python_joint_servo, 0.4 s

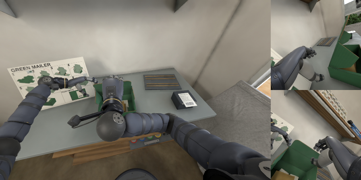R joints 47 0 -68 128 -34 -110 51, 464 44 1116, 70 -1 -71, 71 0 70, 32, tips 15 24 124, 21 70 125, 4 70 125, -13 71 122, -28 73 109. L joints 49 38 -34 68 -72 67 139, 629 193 976, -6 -55 -83, -61 68 -40, 80, tips 15 0 124, 21 -94 125, 4 -94 125, -12 -95 121, -28 -96 107. Torso joints 711. Base. Camera 131 -13 1425, 70 -11 -71, -16 -99 0
right.servo_j([0.820, 0.003, -1.187, 2.241, -0.599, -1.925, 0.883])
right.gripper.move(0.032)
right.move_thumb(0.015, 0.024, 0.124)
right.move_index(0.021, 0.070, 0.125)
right.move_middle(0.004, 0.070, 0.125)
right.move_ring(-0.013, 0.071, 0.122)
right.move_little(-0.028, 0.073, 0.109)
left.servo_j([0.855, 0.663, -0.596, 1.188, -1.264, 1.169, 2.422])
left.gripper.move(0.080)
left.move_thumb(0.015, 0.000, 0.124)
left.move_index(0.021, -0.094, 0.125)
left.move_middle(0.004, -0.094, 0.125)
left.move_ring(-0.012, -0.095, 0.121)
left.move_little(-0.028, -0.096, 0.107)
torso.move(0.711)
base.move(0.000, 0.000, 0.000)

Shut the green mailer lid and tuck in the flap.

right.servo_j([0.817, 0.007, -1.186, 2.244, -0.600, -1.920, 0.887])
right.gripper.move(0.031)
right.move_middle(0.004, 0.071, 0.125)
left.servo_j([1.168, 0.359, -0.862, 0.772, -1.439, 1.461, 2.125])
left.move_index(0.021, -0.095, 0.125)
left.move_middle(0.004, -0.095, 0.125)
left.move_little(-0.027, -0.097, 0.106)
